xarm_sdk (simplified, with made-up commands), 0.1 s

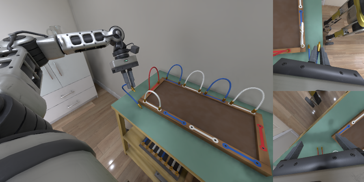R 301 -290 1054, 0 0 -100, 57 83 0, 110. L 390 280 1013, -19 -49 -85, -95 32 3, 11. Base. Head 35 41. Camera 108 49 1299, 61 44 -66, 58 -81 0
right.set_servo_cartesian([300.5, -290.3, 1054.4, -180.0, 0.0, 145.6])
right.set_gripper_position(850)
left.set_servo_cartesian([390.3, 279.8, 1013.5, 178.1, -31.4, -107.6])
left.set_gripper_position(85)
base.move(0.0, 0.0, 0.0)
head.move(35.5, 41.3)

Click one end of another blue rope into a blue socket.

right.set_servo_cartesian([300.5, -290.4, 1054.3, -180.0, 0.0, 145.6])
left.set_servo_cartesian([389.9, 278.8, 1068.1, 177.7, -25.3, -105.9])
left.set_gripper_position(1)
